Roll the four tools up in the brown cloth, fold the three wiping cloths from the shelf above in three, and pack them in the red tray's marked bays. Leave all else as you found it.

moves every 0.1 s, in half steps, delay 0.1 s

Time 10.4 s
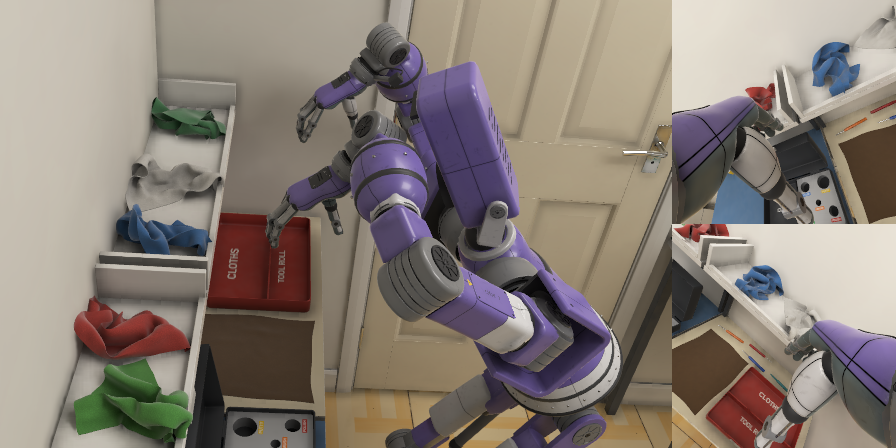C536 R515709612500600500403500477096t515488623i521606624m504606625r487607622e568718656 L504709526500600500597500523096t515512623i521394624m504394625r487393622e544675459

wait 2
R498502501
R495506505500502500500
R492510508500506500500
R487514509500508500500e503510503
R484518513500510500500e502510500
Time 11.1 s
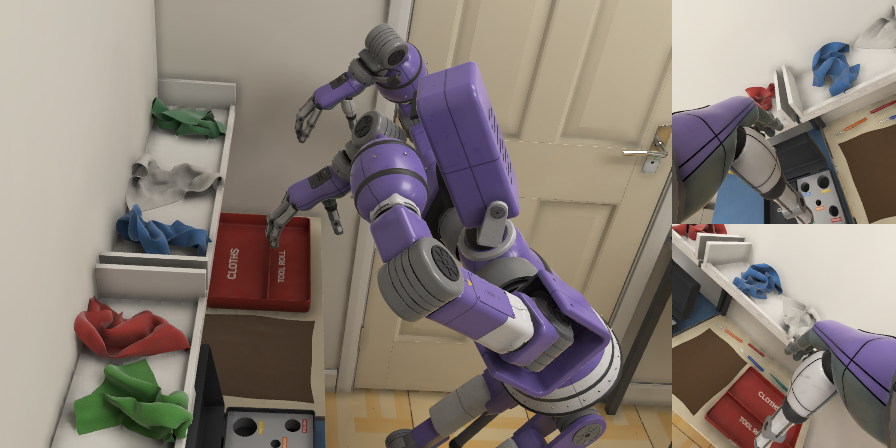C536 R514710613500600500402500479096t515488623i521606624m504606625r487607622e569718656 L504709526500600500597500523096t515512623i521394624m504394625r487393622e544675459

R480522515500510500500e506510501
R479526517500512500500e505514503
R476532521500512500500e507518504
R474538522500512500500e510518502
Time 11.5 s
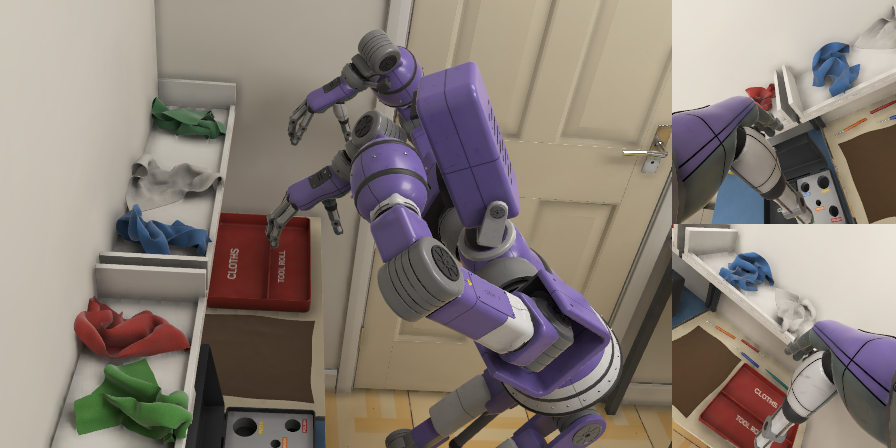C536 R510715616500600500401500486096t515488623i521606624m504606625r487607622e570721656 L504708526500600500597500523096t515512623i521394624m504394625r487393622e544675459

R471544524500514500500e510524501 Le500500500
R472550522498514500500e509530498
R470554521498514500500e509530498
R470560519500512498500e505532497
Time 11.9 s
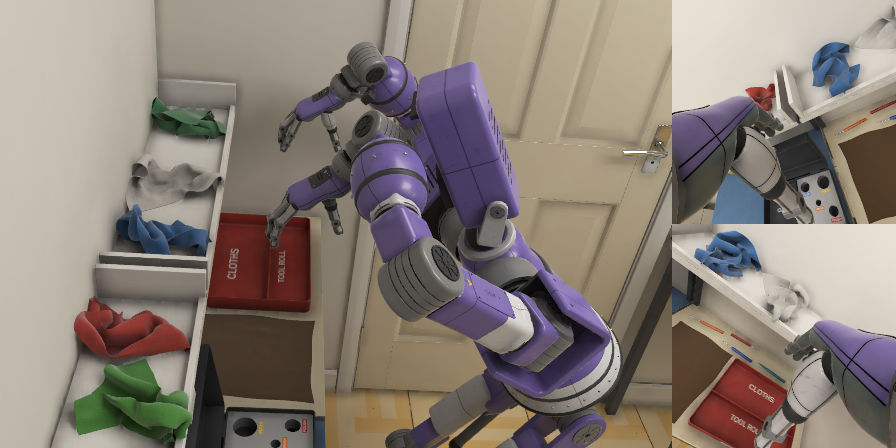C536 R505723621501600499400501496096t515488623i521606624m504606625r487607622e572726656 L504708526500600500597500523096t515512623i521394624m504394625r487393622e544675459

R469566515500512500500e505540497
R468572510500510500500e500542494
R467574506500508500500e501546494
R468572498500504500500e494544490
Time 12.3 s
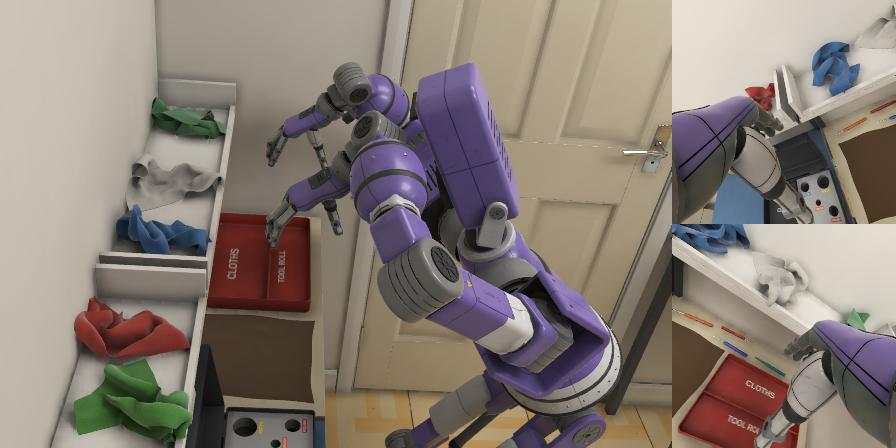C536 R499737624502600499400502504096t515488623i521606624m504606625r487607622e573733655 L504709526500600500597500523096t515512623i521394624m504394625r487393622e544676459

R470578488498502500500e493550488
R468576479e491548487
R468578471500498502500e487546484
R471574462500494502500e486544484
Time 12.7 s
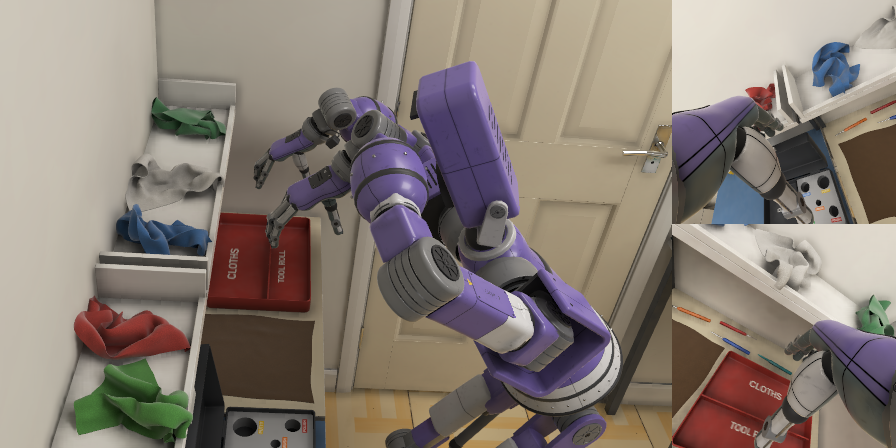C536 R492752622502600498400502506096t515488623i521606624m504606625r487607622e571742653 L504709526500600500597500523096t515512623i521394624m504394625r487393622e544675459

R471568453500492502500e478548480
R472564447499490504500e477546478
R474558442499490504500e477542478
R477554436500488506500e477538478
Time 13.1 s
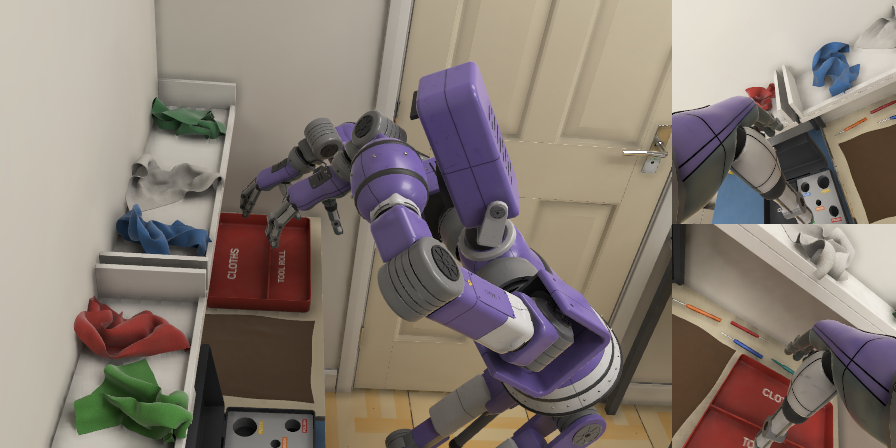C536 R486766614501600498400501501096t515488623i521606624m504606625r487607622e567751650 L504708526500600500597500523096t515512623i521394624m504394625r487393622e544675459

R479546435500486506500e475534477
R482540433500486506500e475530477
R484534434500486506500e475526477
R487530437499486506500e476524479
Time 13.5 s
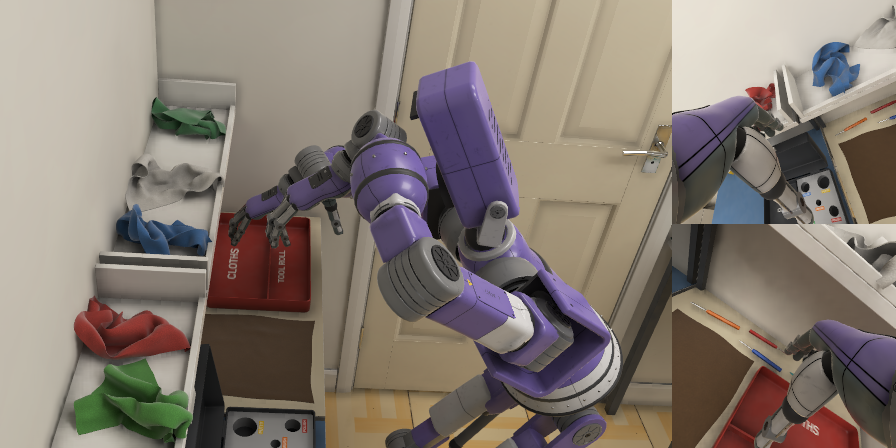C536 R481776600498600498400498492096t515488623i521606624m504606625r487607622e561758645 L504708526500600500597500523096t515512623i521394624m504394625r487393622e544675459

R490524444499486506500e480520482
R491520448500488506500
R493514455500490506500
R495510462499492504500
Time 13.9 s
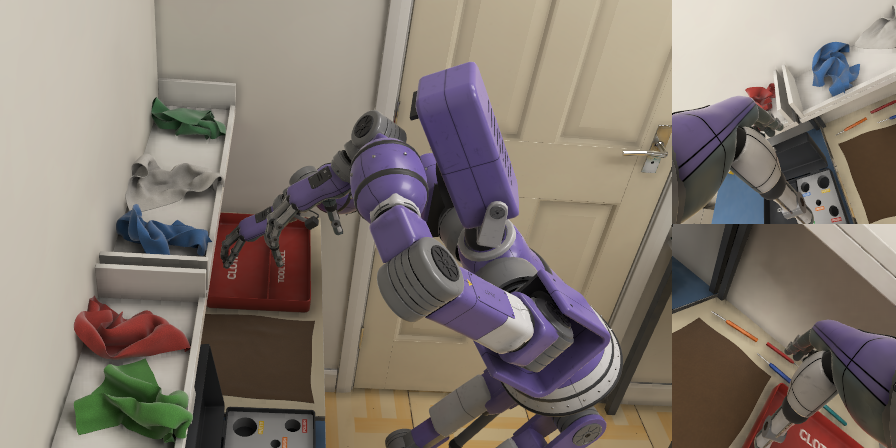C536 R478781589494600498402494482096t515488623i521606624m504606625r487607622e557762641 L504708526500600500597500523096t515512623i521394624m504394625r487393622e544675459

R497508472499494504500
R499504481500496502500
R501502490
R501500496500498500500
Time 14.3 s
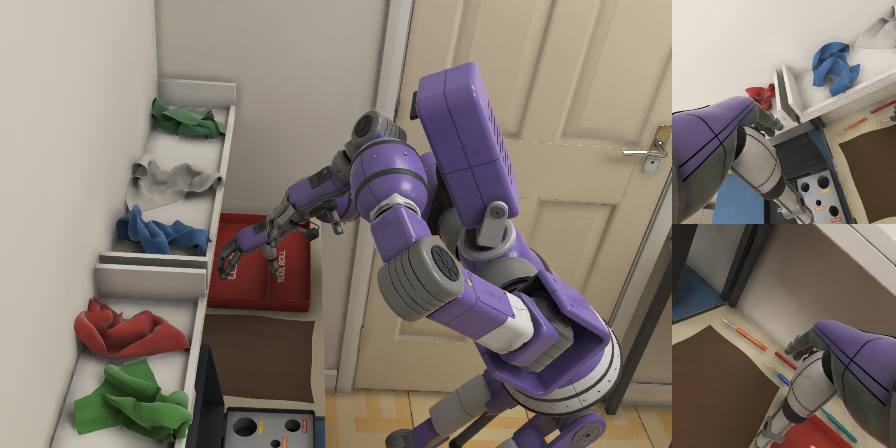C536 R477783582492600498403492478096t515488623i521606624m504606625r487607622e554764639 L504708526500600500597500523096t515512623i521394624m504394625r487393622e544675459

R500502500
hold
hold
R500500494t500504501i500496501m500496500r500496500 L498514493t500496501i500504501m500504500r500505500
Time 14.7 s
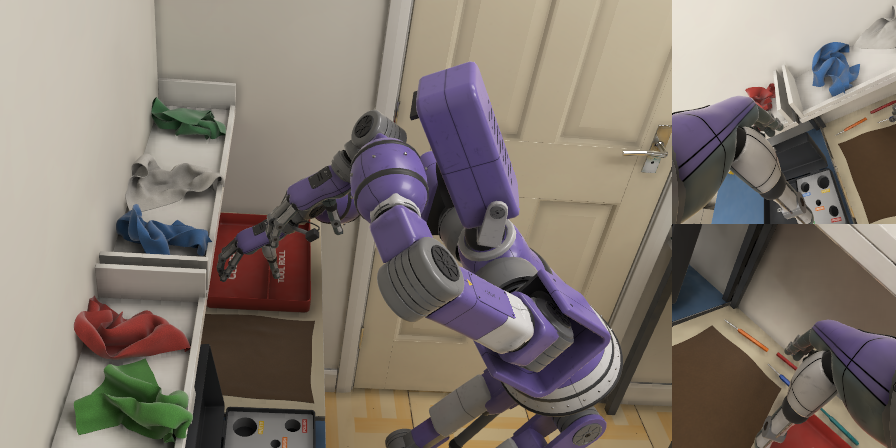C536 R478783582492600498403492477096t515488623i521606624m504606625r487607622e554764639 L504708526500600500597500523096t515512623i521394624m504394625r487393622e544675459

R500502485t500510501i500490501m500490500r500490500 L495532486t500490501i500510501m500510500r500510500
R498502477t500511501i500488501m500488500r500488500 L491554477500500502500t500489501i500512501m500512500r500512500
R499504471t500513500i500488500m500488500r500488500 L489570470t500487500i500512500m500512500r500512500
R499504465t500512500i500489500m500488500r500488500 L489584464499500504500t500488500i500511500m500512500r500512500
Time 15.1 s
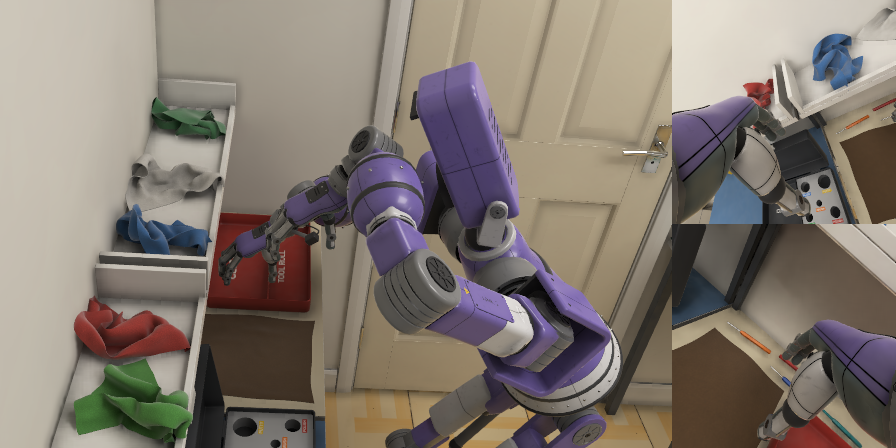C536 R477783579492600498403492477082t515498624i521594626m504596625r488596622e552765637 L503716523499600500597501523082t515502624i521406626m504404625r488404622e543678456

R500506459t500512500i500489500m500488500r500488500 L487592462t500488500i500511500m500512500r500512500e494544457
R498506458t500513500i500488500m500488500r500488500 L485594461500500502500t500487500i500512500m500512500r500512500e496546460
R498506458t500512500i500488500m500488500r500488500 L486594459500498502500t500488500i500512500m500512500r500512500e497548462
R498506460t500510500i500489500m500488500r500489500 L486594459499498504500t500490500i500511500m500512500r500511500e497554462
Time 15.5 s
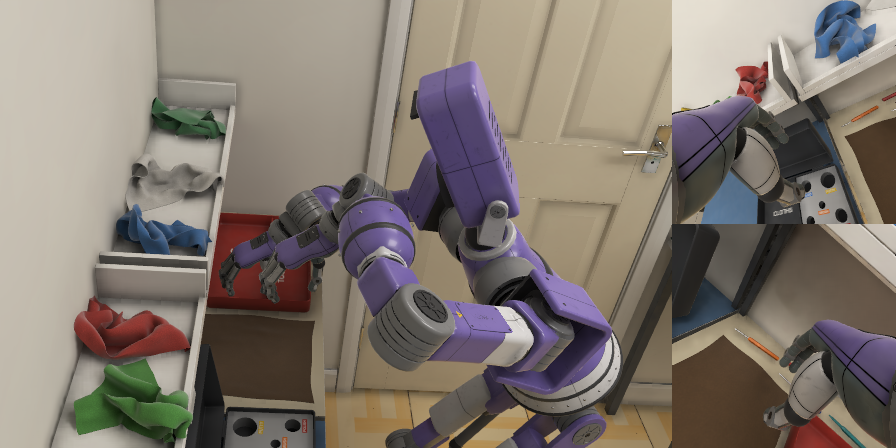C536 R477785571492600498403492477052t515513624i521580626m504581625r488581622e548769632 L500735515498600499597502523052t515487624i521420626m504419625r488419622e541687448

R498506458t500507500i500495500m500495500r500495500 L486594459t500493500i500505500m500505500r500505500e499556463
R498506458t500502500i500496500m500496500r500496500 L487594462499500504500t500498500i500504500m500504500r500504500e500556467
R498506458t500502500m500498500 L487594462t500498500e505552466
R498506458t500503499i500496499 L488594460499500504500t500497499i500505499m500503499e506556469
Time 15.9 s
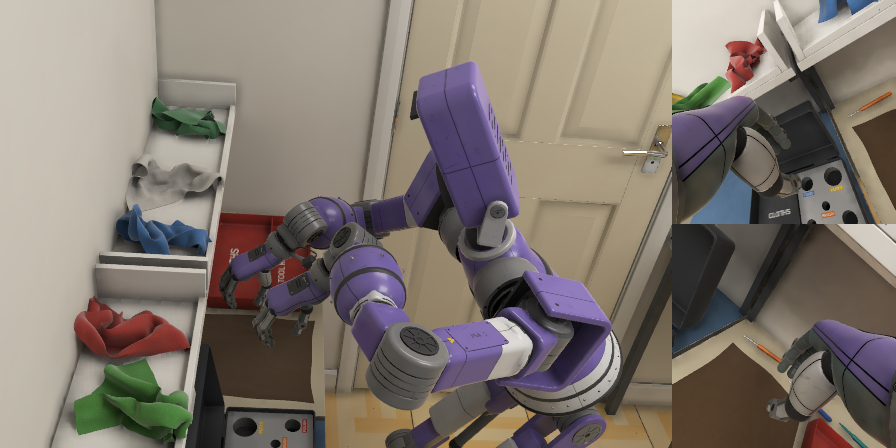C536 R477786562492600498403492477036t515521624i521572626m504573625r488573622e543772625 L497754507495600499597505523036t515479624i521428626m504428625r488427622e541699440

R498506458t500501500i500499500 L486594459t500499500i500501500m500501500e507554473
R498506458500498502500t500501500i500501500e487508478 L486596459499500504500t500499500i500499500e509556473
R500506461e483512469 L485594461e510556476
R498504467i500501500 L488580466e512550478
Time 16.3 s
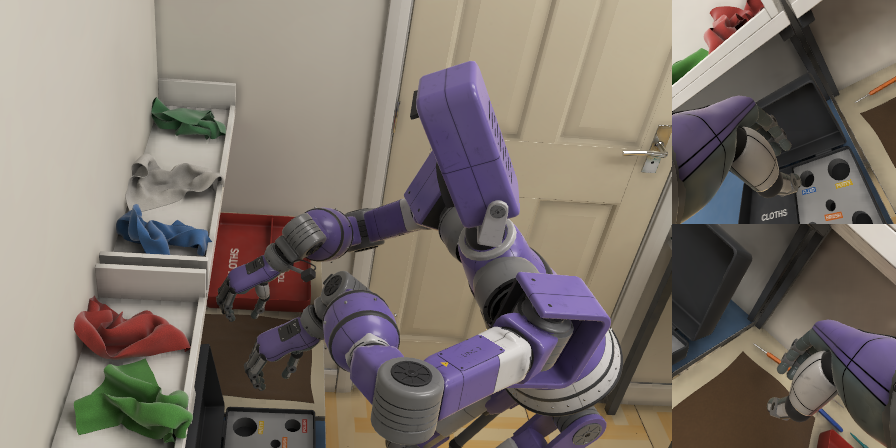C536 R476787554491600498403491476033t515523624i521570625m504571625r488572622e539775619 L494773499493600498597507523033t515477624i521430625m504429625r488429622e542710434

R500504469 L491570471500500502500e511544482
R498502477 L491550477e506526491
R500504484 L496538484
L496518493500500502500
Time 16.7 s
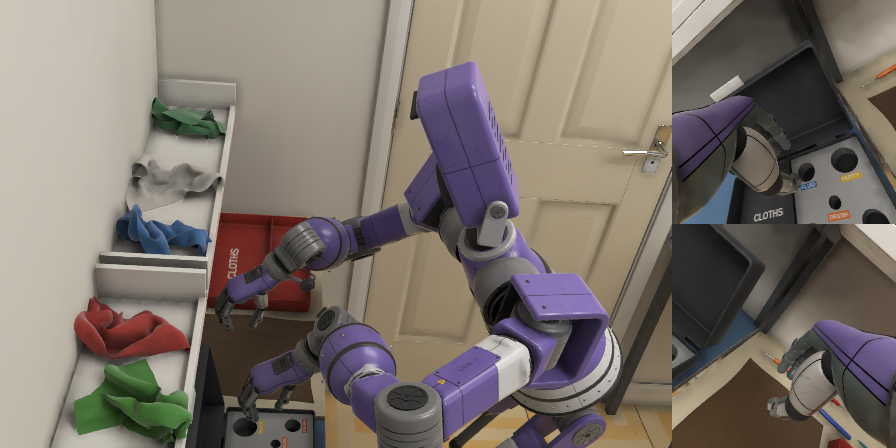C536 R476788548491600498403491476033t515523624i521571625m504571625r488572622e537777613 L492787493492600498597508523033t515477624i521429625m504429625r488429622e544719431

R500500498
hold
hold
hold
B499496496
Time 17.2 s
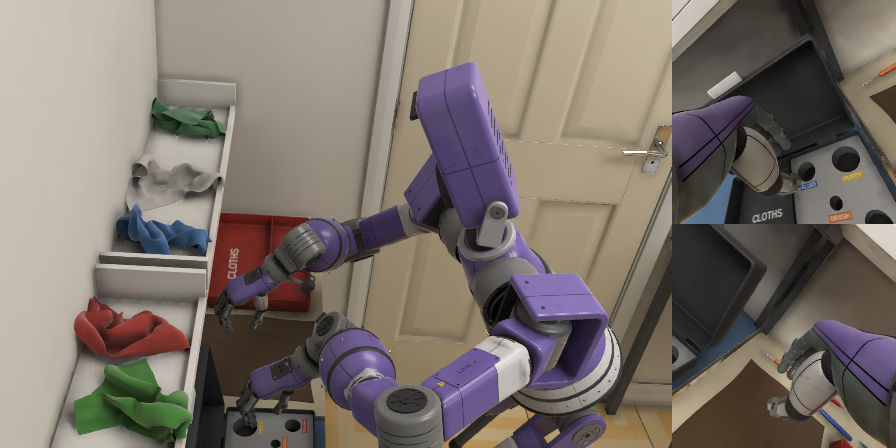C536 R476788547491600498403491476033t515523624i521571625m504571625r488572622e536778612 L492788492492600498597509523033t515477624i521429625m504429625r488429622e544720431

B498490490
B496482482
B495475475
L501500502 B493470470
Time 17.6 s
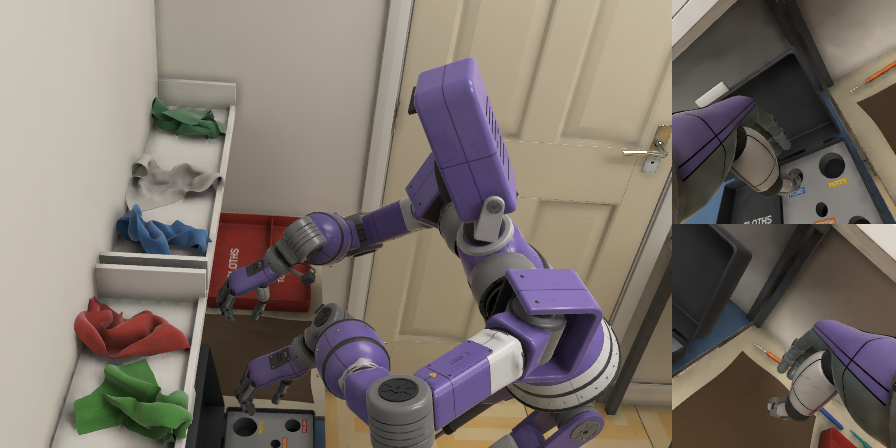C536 R476788557491600498403491480033t515523624i521571625m504571625r488572622e538778618 L490788501492600498598509520033t515477624i521429625m504429625r488429622e542720436

B492467466
B492465464
B492465464
B493467467
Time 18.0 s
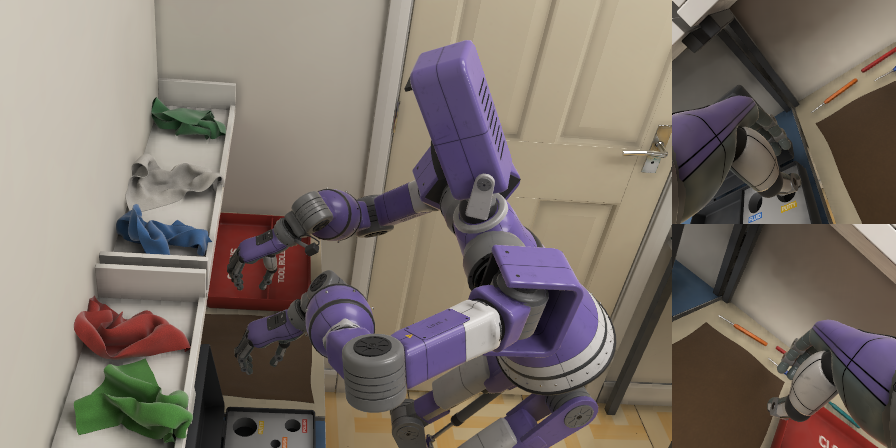C536 R479788583491600499401491489033t515523624i521571625m504571625r488572622e546778638 L488788527491600499599509510033t515477624i521429625m504429625r488429622e533720456

B494472472
B495477477
B496484483
B498492491
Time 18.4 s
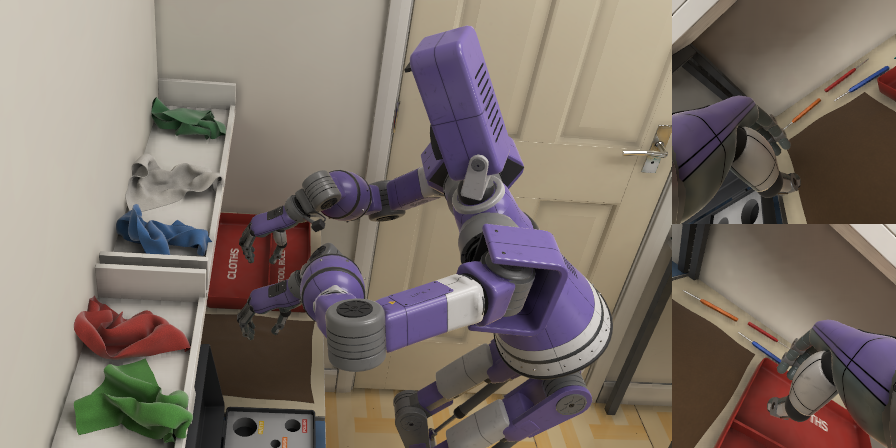C536 R483788605491600500400491497033t515523624i521571625m504571625r488572622e555778655 L488788548491600499600509503033t515477624i521429625m504429625r488429622e527720475

hold
hold
R492506506r500498500 L492506498r500502500 B500500500
R485512519500500502500t500505499i500497499m500498499 L483512504500498502500t500495499i500503499m500502499
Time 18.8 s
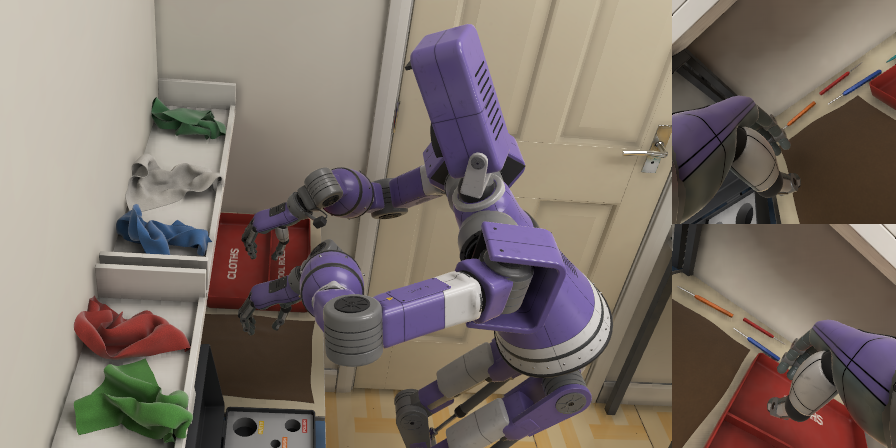C536 R484788607491600500400491498033t515523624i521571625m504571625r488572622e557778658 L488788550491600500600509502033t515477624i521429625m504429625r488429622e526720478

R474518530499502504500t500502500i500498500m500498500 L472522505499498504500t500498500i500502500m500502500
R466524535500502506500t500505499i500497499 L464528503501496504500t500495499i500503499
R457528541500502508500t501510498i500494499m500497499 L456534501501496504500t501490498i500506499m500503499
R453532546500502508500t500501500i500499500m500499500 L452534502501496504500t500499500i500501500m500501500e491522520
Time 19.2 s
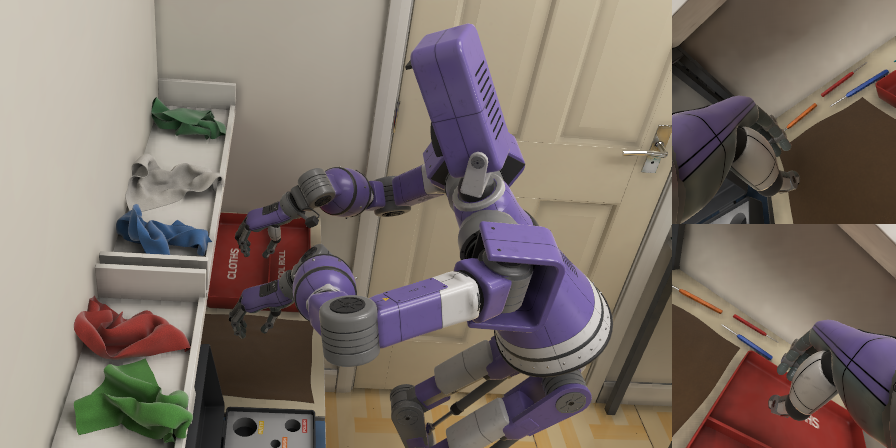C536 R478792613488599500401488499027t515527624i521568625m504569625r488570622e559777660 L481793551489599499599511504027t515473624i521432625m504431625r488430622e524723481

R452532550500502508500t500496501i500502501 L450536504500496506500t499504501i500498501e487518526
R452532550500502508500m500501501 L450536504500496506500m500499501
R453534548500502508500 L450538504500496506500
R451530547500504508500 L448534503500496506500t500501500
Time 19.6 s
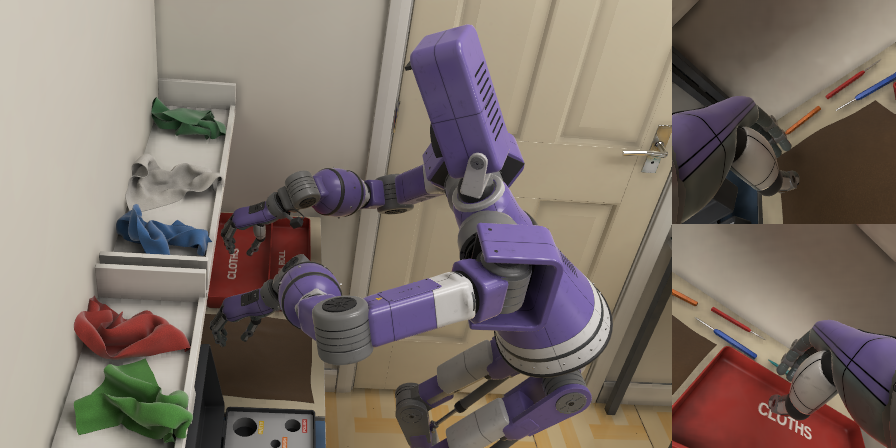C536 R468799623483599500401483500028t515525624i521569625m504568625r488570622e561777662 L471800552486599499599514507028t515475624i521431625m504431625r488431622e522727485

R447528544 L445534505499496504500
R440522540501502504500 L443530504500496502500
R435516537 L443526504500496498500e489512534
R431514534500502502500 L439522503503496497500e488510538
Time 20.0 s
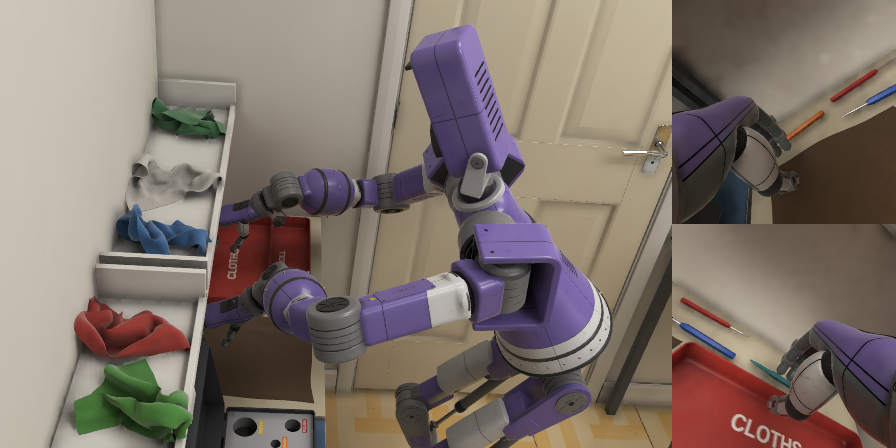C536 R456804632480598501402480502029t515525624i521569625m504569625r488570622e559776662 L460807552484599498598516509029t515475624i521431625m504431625r488431622e520733491

R432512532 L439520503501496496500e490510539
R432514532500502500500 L439522505501496496500e491516543
R434516533500502498500 L439520505501496496500
R441520528501502494500 L441518504501496496500
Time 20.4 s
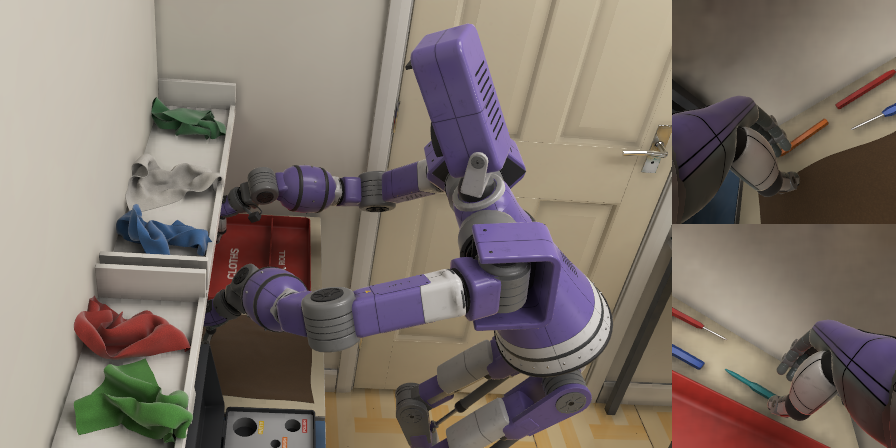C536 R443807639480598500402480503029t515525624i521569625m504569625r488570622e550773657 L447812553488599499598512512029t515475624i521431625m504431625r488431622e518735500

R460528521502502486500 L443522504502496492500
R479536509499502479500 L446520503502498490500
R493534502499502479500 L456516503501498490500
R498528501500500484500 L467512502501498490500
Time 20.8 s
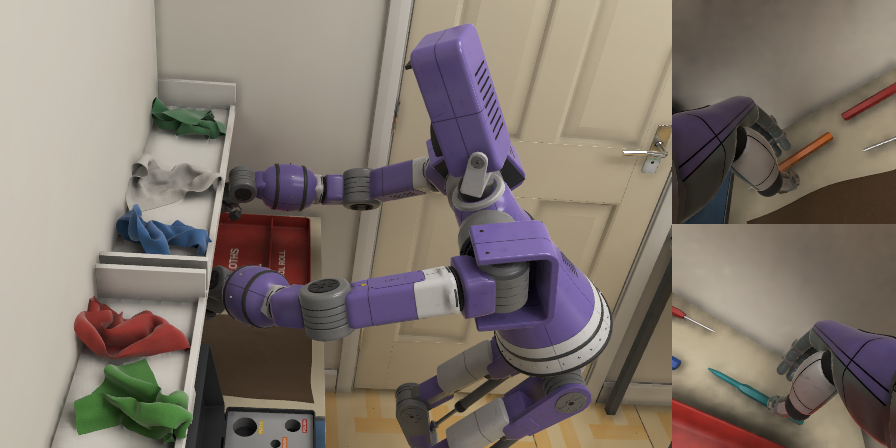C536 R436813643491600500400491504029t515525624i521569625m504569625r488570622e539768651 L436816554494600500599506514029t515475624i521431625m504431625r488431622e517740511

R500522502499500487500 L477512502502500492500
R502516500501500490500 L484508500501500494500
R500506500 L492504500
R500502500500500498500 L496500501
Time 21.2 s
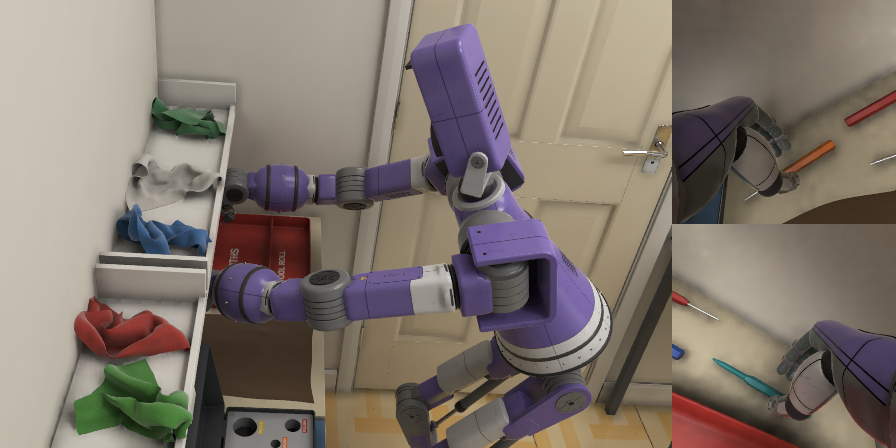C536 R436817643500600500400500504029t515525624i521569625m504569625r488570622e535765647 L432818555500600500599500515029t515475624i521431625m504431625r488431622e518743521

hold
hold
R500500500
R500504500 L500504500
R500508500 L500508500
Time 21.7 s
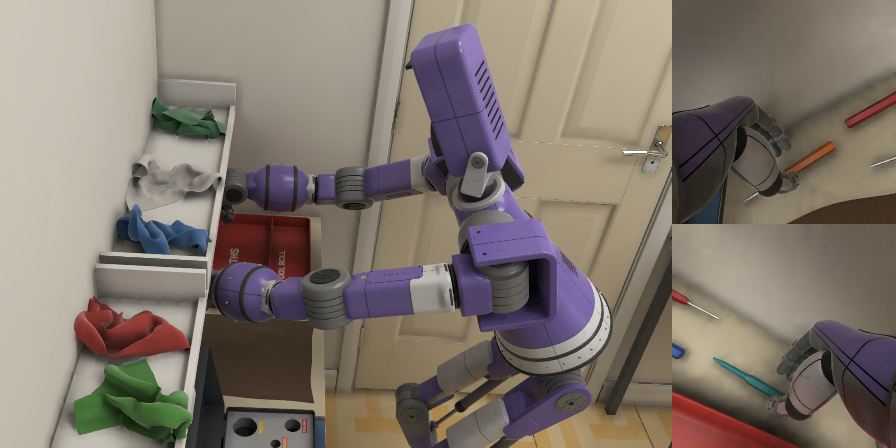C536 R436817643500600500400500504029t515525624i521569625m504569625r488570622e535765647 L432818555500600500599500515029t515475624i521431625m504431625r488431622e518744523

R500510500 L502510500
R500510500 L502510500
R500512500 L502510500
R500512500 L500510500
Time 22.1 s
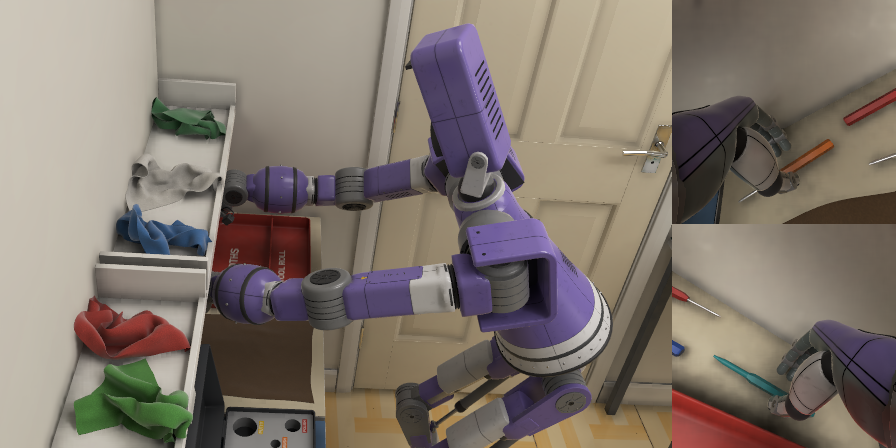C536 R436819643500600500400500504029t515525624i521569625m504569625r488570622e534765646 L432819555500600500599500515029t515475624i521431625m504431625r488431622e518745523

R501510502 L500510500500498500500
R501510502 L500510500
R500510502 L502510500
R500510500 L500510500
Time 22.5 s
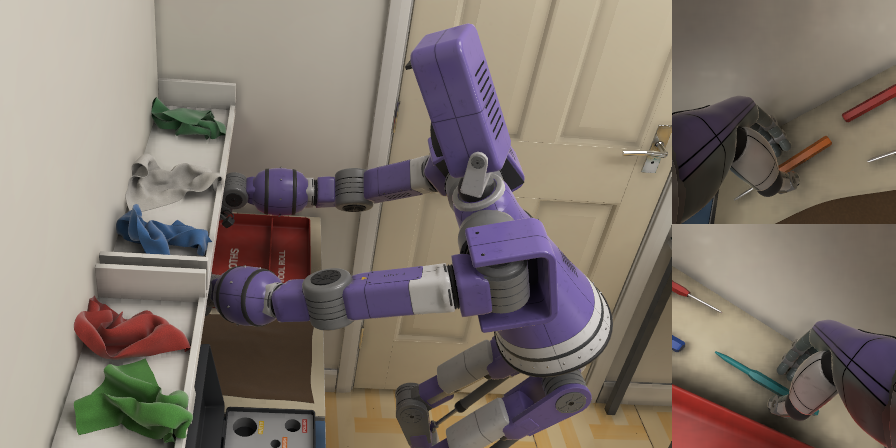C536 R436821644500600500400500504029t515525624i521569625m504569625r488570622e534765646 L432821555500600500599500516029t515475624i521431625m504431625r488431622e519746525

R500510500 L500512500
R502510500 L500510500
R500500500 L502500500
hold
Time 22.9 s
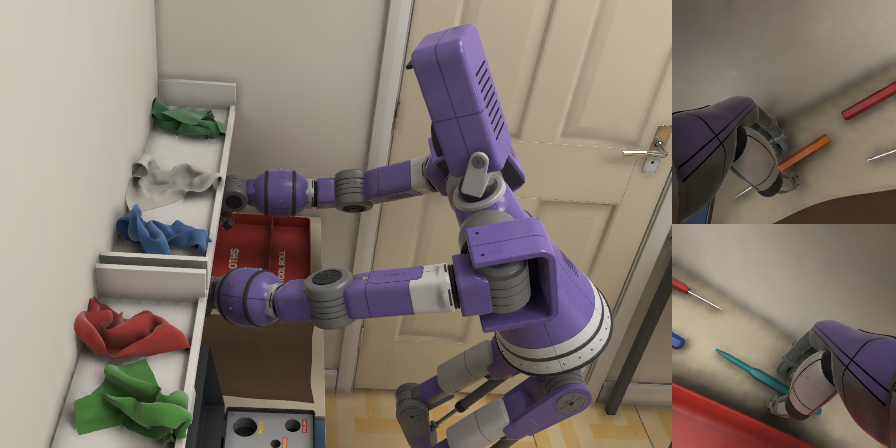C536 R436823643500600500400500504029t515525624i521569625m504569625r488570622e534765645 L432823555500600500599500516028t515475624i521431625m504432625r488431622e519747527

hold
L500500500
hold
hold
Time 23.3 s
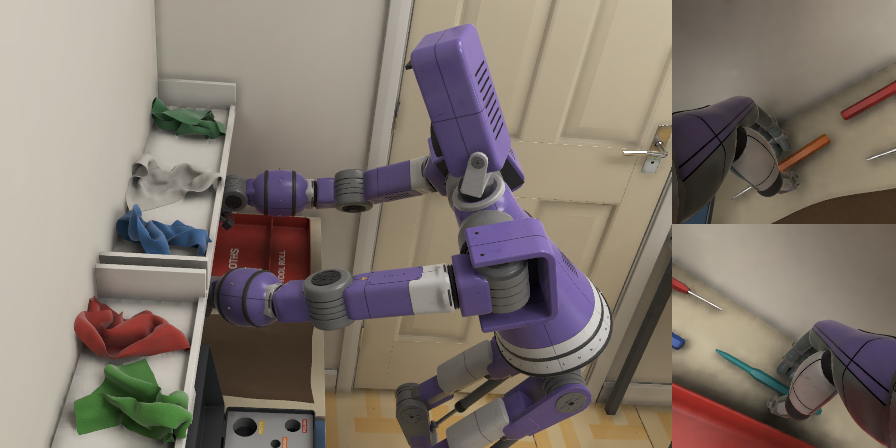C536 R436822643500600500400500504029t515525624i521569625m504569625r488570622e534766645 L432823555500600500599500516029t515475624i521431625m504431625r488431622e519747526

Rt500505500i500495500m500495500r500495500 Lt500496500i500505500m500505500r500505500
R501500502
Rt500505500i500495500m500495500r500495500 Li500505500m500505500r500505500
Rt500504500i500495500m500495500r500495500 Lt500497500i500506500m500505500r500505500
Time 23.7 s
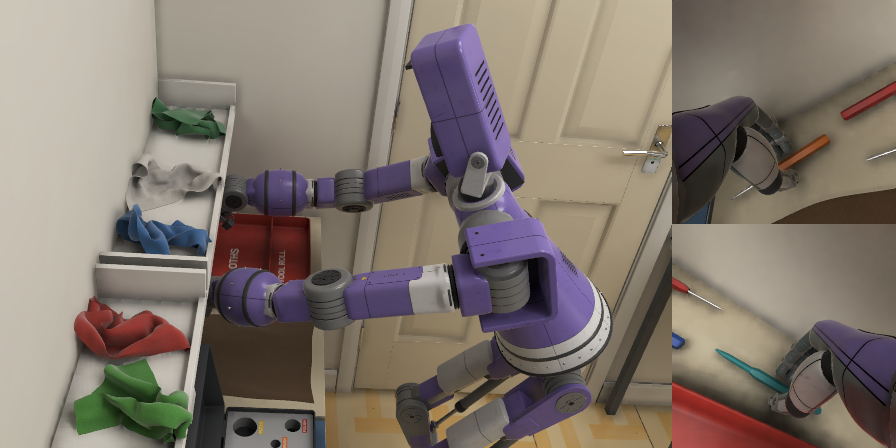C536 R436822644500600500400500504021t515529624i521565625m504564625r488565622e534766645 L432822555500600500599500516021t515472624i521435625m504436625r488435622e519747526

Rt500504500i500495500m500495500r500495500 Lt500497500i500505500m500505500r500505500
R500502498i500495500m500495500r500495500 Li500506500m500505500r500505500
Rt500504500i500494500m500494500r500495500 Lt500497501i500506500m500506500r500505500
Rt500504500i500494500m500494500r500495500 Lt500496501i500506500m500505500r500505500
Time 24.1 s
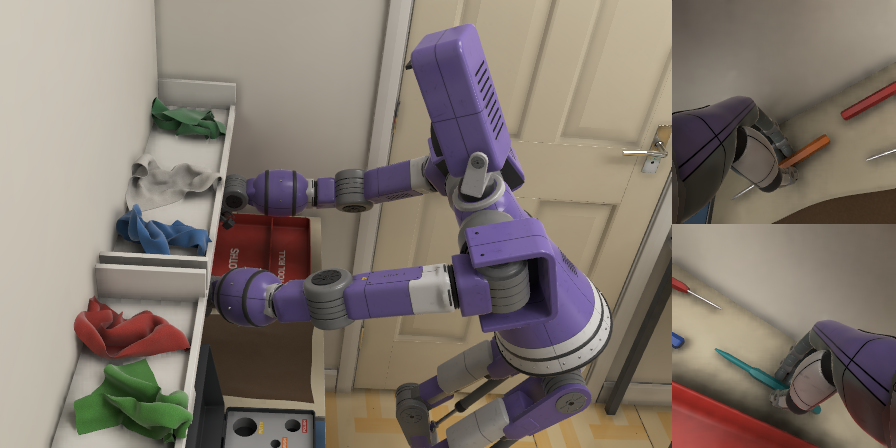C536 R436822644500600500400500504012t515532624i521560626m504559626r488560622e534766646 L432822555500600500599500516013t515469624i521441626m504441626r488440622e519747526

R500504500t500499500i500494500m500499500r500495500 Lt500496500i500506500m500506500r500505500
Rt500504499i500498499m500498499r500494500 L500502500i500503499m500501499r500507500
R500504500t500509497i500496498m500498498 Lt501491497i500505498m500502498
Rt501515495i500495497m500496498r500498499 Lt501486496i499506497m500503498
